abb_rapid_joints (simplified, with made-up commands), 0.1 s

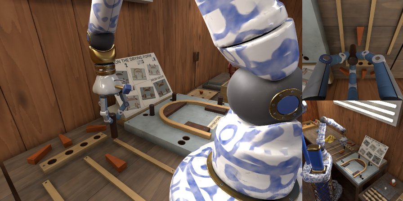R joints 11 24 -41 116 22 46 -75, 343 -285 165, 2 -1 -100, 98 18 2, 18, tips 0 -17 145, 15 9 145, -14 8 145. Torso joints 575. Base. Camera 283 223 414, -13 -92 -37, -98 17 -6
MoveAbsJ [11.1,23.9,-41.0,116.4,22.2,46.4,-75.2], v10, fine, tool0;
g_MoveTo 17.5;
Set_thumb [0.0,-16.8,145.1];
Set_index [15.0,8.8,144.8];
Set_middle [-13.9,8.1,145.1];
Set_torso [575.1];
Set_base [0.0,0.0,0.0];

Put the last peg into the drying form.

MoveAbsJ [12.2,18.1,-45.7,124.5,19.0,43.9,-80.5], v400, fine, tool0;
g_MoveTo 23.8;
Set_thumb [0.0,12.4,126.2];
Set_index [-20.0,-12.0,115.2];
Set_middle [20.9,-12.3,114.7];
Set_torso [574.2];
